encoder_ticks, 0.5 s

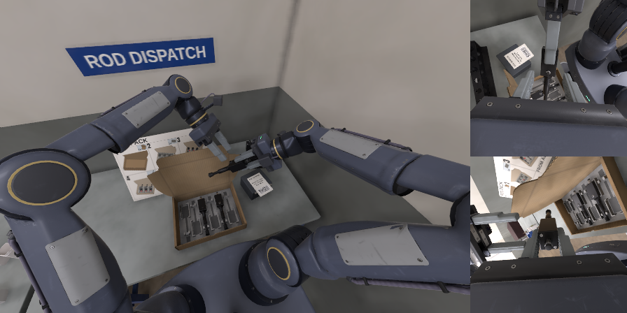R joints -3 -16 -17 125 34 57 7, 345 -185 1177, 39 70 -60, -47 -41 -78, 30. L joints -27 45 21 62 9 90 -75, 385 -141 1212, -46 -41 -78, -80 58 16, 50. Torso joints 576. Base. Head -23 48. Camera 45 -32 1588, 61 -26 -75, -39 -92 0
2016,1870,1852,3466,2429,2701,2124,30,1746,2562,2288,2751,2153,3078,1193,50,576,0,0,2048,1784,2596

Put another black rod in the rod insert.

2016,1870,1852,3466,2430,2702,2123,0,1743,2566,2292,2820,2157,3005,1183,50,576,0,0,2048,1784,2596
